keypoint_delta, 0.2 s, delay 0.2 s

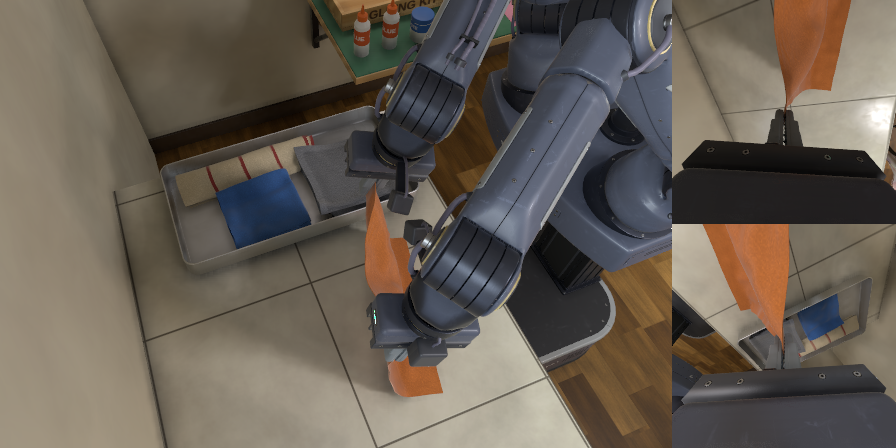R 42 647 470, -23 95 20, -97 -22 -7, 2. L 67 648 217, -22 98 -1, 97 22 8, 2. Base. Camera 874, -1 85 53, 100 1 0

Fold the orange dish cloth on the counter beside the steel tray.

R463524500496500497505503496 L475525502499500497508502495
